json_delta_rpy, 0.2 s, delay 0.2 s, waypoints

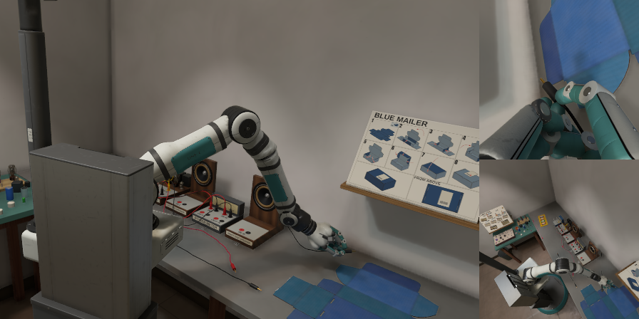R 537 -575 97, 30 -79 -53, 36 61 -70, 21, tips 0 24 109, 8 -4 143, -16 -18 81, -6 5 143, -16 -5 147. Base. Camera -720 -542 787, 91 29 -30, 33 -94 9

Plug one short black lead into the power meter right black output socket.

{"arm": {"position": {"x": -42.7, "y": -5.1, "z": 25.8}, "rotation": {"roll": -1.0, "pitch": 0.2, "yaw": -2.5}, "grip": 0.13, "thumb": {"thumb_x": 0.0, "thumb_y": 4.6, "thumb_z": -9.6}, "index": {"index_x": -10.5, "index_y": 5.2, "index_z": -8.0}, "middle": {"middle_x": 3.3, "middle_y": 1.7, "middle_z": 12.4}, "ring": {"ring_x": 8.9, "ring_y": -7.1, "ring_z": -7.0}, "little": {"little_x": 0.4, "little_y": 0.4, "little_z": -0.2}}, "base": {"forward": 0.0, "left": -0.3, "turn_left": 0.0}}
